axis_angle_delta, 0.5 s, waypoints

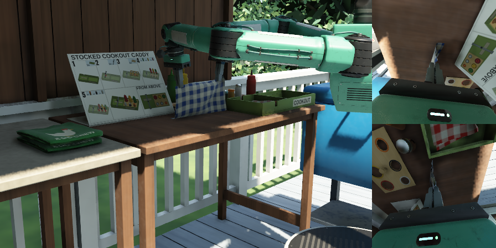R 623 -97 952, 7 15 -99, -89 45 0, 2. L 721 110 943, -7 -15 -99, 90 -44 0, 2. Base. Camera 84 1649 1142, 36 -91 -21, -93 -37 0

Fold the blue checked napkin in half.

right position: -6.5 3.4 -6.9; rotation: 0.60 0.79 -0.15 0.1; gripper: 0.0
left position: -7.1 3.5 -7.0; rotation: -0.77 0.64 0.05 0.2; gripper: 0.1
base: 0.0 0.0 0.0
